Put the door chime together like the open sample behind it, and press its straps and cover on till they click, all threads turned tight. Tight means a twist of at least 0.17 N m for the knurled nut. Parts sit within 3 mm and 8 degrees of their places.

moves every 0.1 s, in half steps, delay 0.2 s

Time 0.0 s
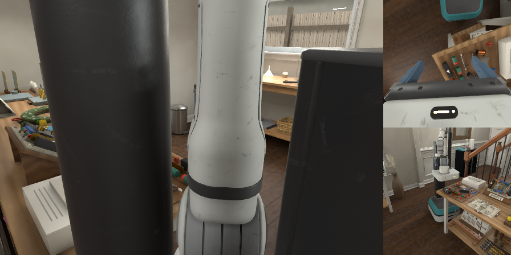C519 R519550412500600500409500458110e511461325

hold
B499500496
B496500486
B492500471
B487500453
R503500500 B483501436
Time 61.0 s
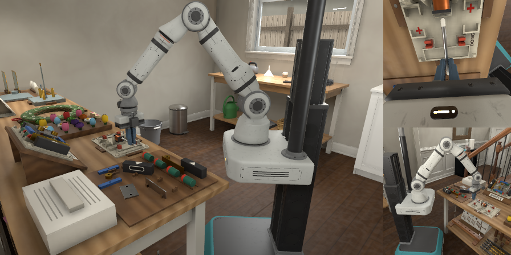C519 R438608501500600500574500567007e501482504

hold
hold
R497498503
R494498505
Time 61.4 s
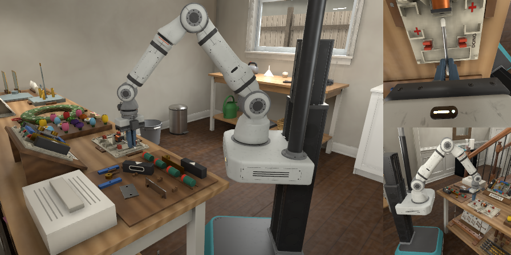C519 R438609501500600500574500567007e501482504

R491498508
R489500512
R486500517
R481500521
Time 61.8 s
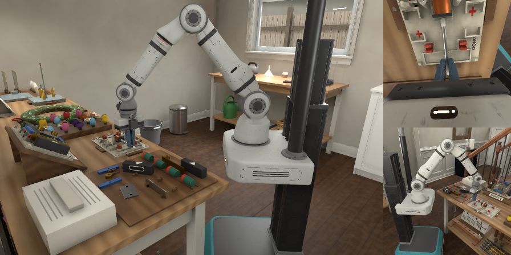C519 R436608503500600500574500567007e500483505

R472498529
R466500537
R463500540
R465500539
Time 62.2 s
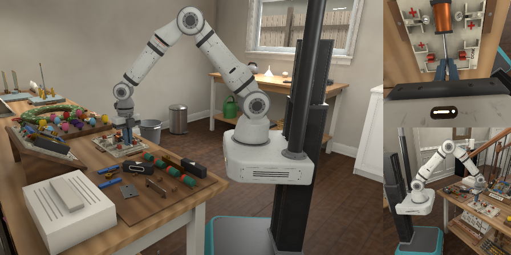C519 R430608509500600499574500567007e497485508

R471498531
R481500521
R491500511501500502500
R497500503501500502510
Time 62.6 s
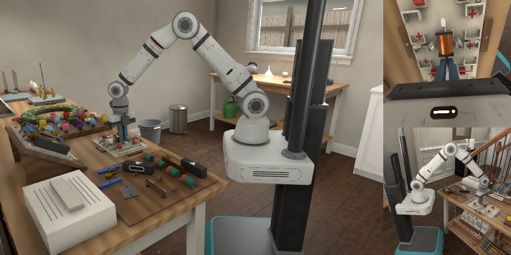C519 R424609516500600500574500567007e494489511

R500500500500500500507
hold
hold
R502498499
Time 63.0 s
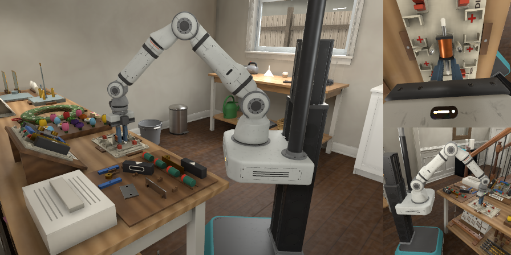C519 R424609516500600500574500567014e493489512

R506498492
R512500487
R509500489
hold
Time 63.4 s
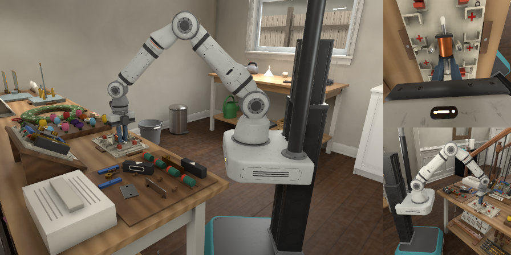C519 R426609514500600500574500567014e494488511

hold
R500500500500500500486
hold
hold
hold
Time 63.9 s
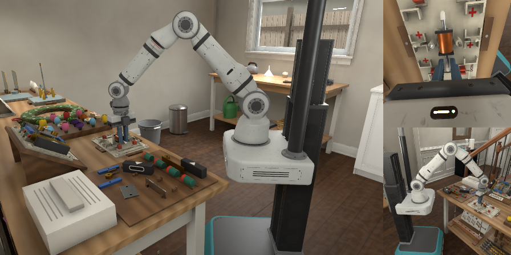C519 R426609514500600500574500567008e494488511

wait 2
R500498503
R497498505
R494498508
R492500509
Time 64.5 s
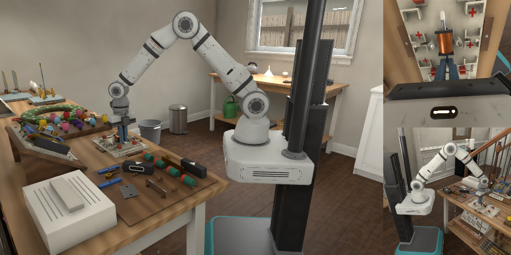C519 R426609514500600500574500567007e494488511

R492500507
hold
hold
hold
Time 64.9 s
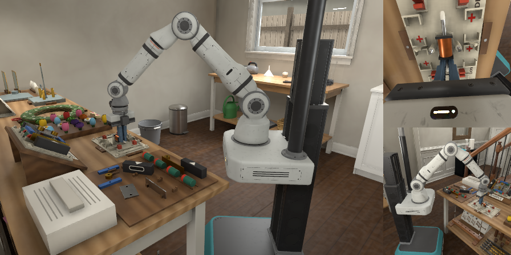C519 R424609516500600500574500567007e493489511

R500500500500500500510
R500500500500500500506
hold
hold
R502490499
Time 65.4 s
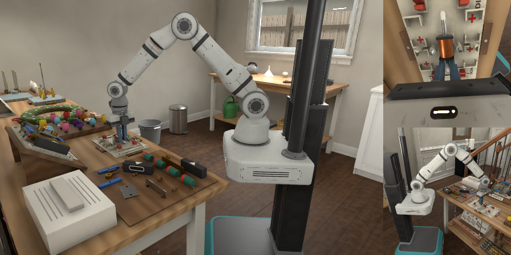C519 R424609516500600500574500567013e493489511

R502474499
R514464488
R535466473
R559476449
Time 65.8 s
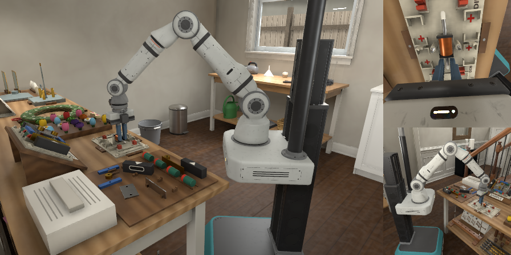C519 R425604515500600500574500567013e496486511

R582488429
R598496415
R605498411
R604498409
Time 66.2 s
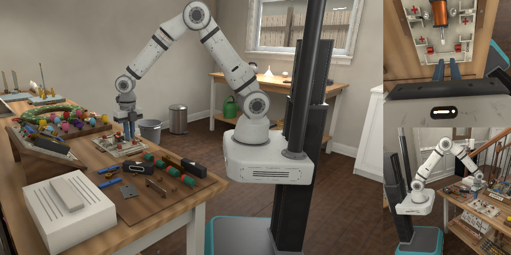C519 R443601499500600500574500567013e507478505

R604500409
R606500408
R606500408
R600500413
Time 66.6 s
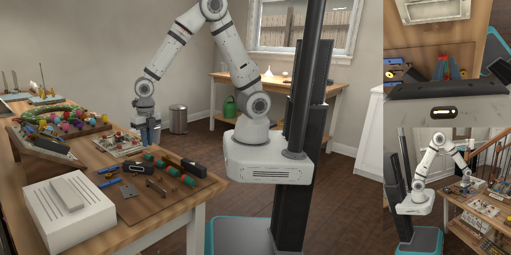C519 R465601480499600500574500567013e520471497

R591500421
R569504440
R541512462
R517514483
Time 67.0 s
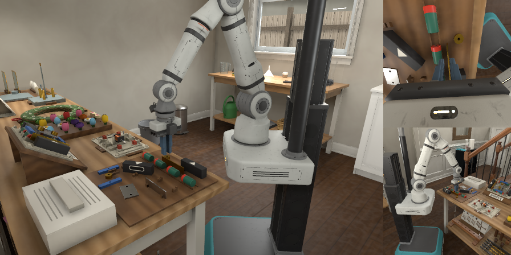C519 R481602467500600500574500567013e530468491

R506508495
hold
hold
hold
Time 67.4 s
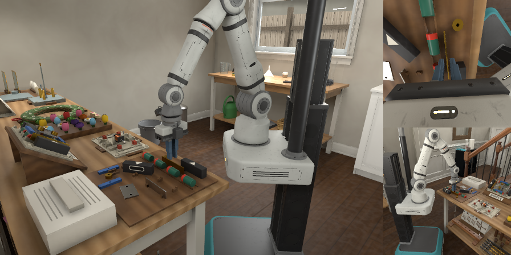C519 R483603465500600500574500567013e530468489

R499506498
R500512500
R500520500
R500524500
R500524500
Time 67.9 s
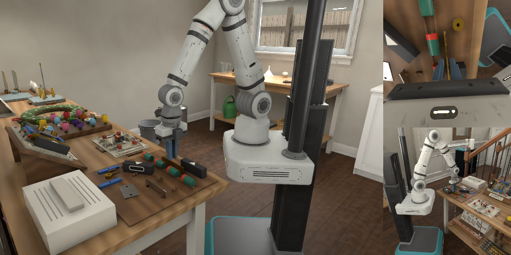C519 R483606465500600500574500567013e528469488

R500518500500500500487
R500508500
hold
hold
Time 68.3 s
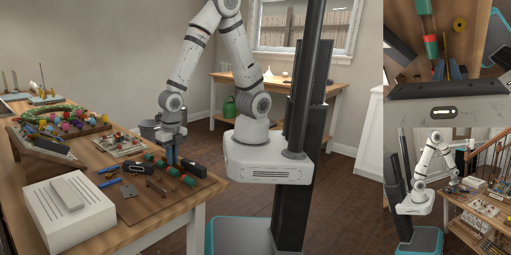C519 R483609465500600500574500567004e524471487

R500498500
R500484500
R498468501500502500500
R491456508500508500500
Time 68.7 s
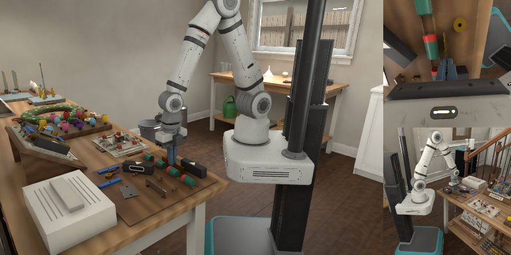C519 R483609464500600500574500567002e525470487

R477456520500520500500
R453470541500540500500
R431488560500560500500
R411498575502576499500
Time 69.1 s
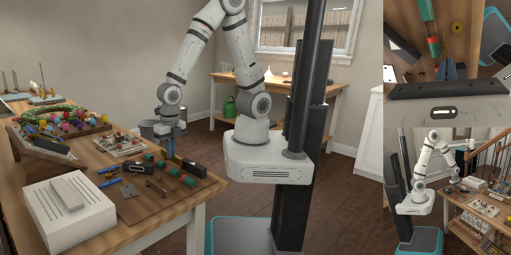C519 R480601467500600500581500559002e529468492

R401500584503584500500
R395500589501588502500
R395500589501590502500
R395500589501590502500
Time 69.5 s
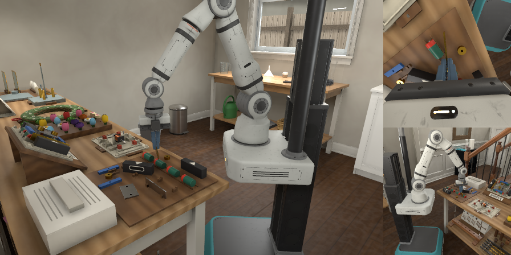C519 R461600483501600500600499508002e518472498

R398502586501588502500
R410502576500578503500
R426502561501564502500
R450504540501542502500
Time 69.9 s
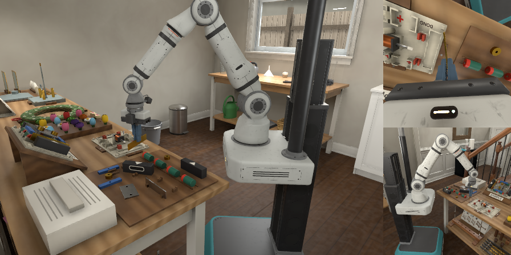C519 R440601501500600499585499447002e506479505

R473510524500524500500
R489508509
hold
hold
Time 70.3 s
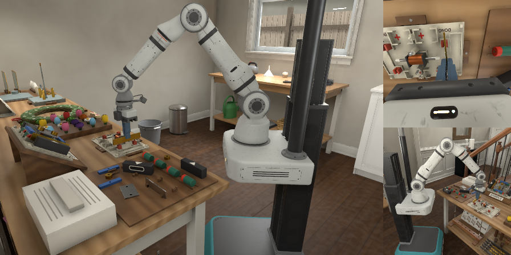C519 R431602509500600499567499426002e501483508

hold
R500502500
R498506501
R498508501
R501510502
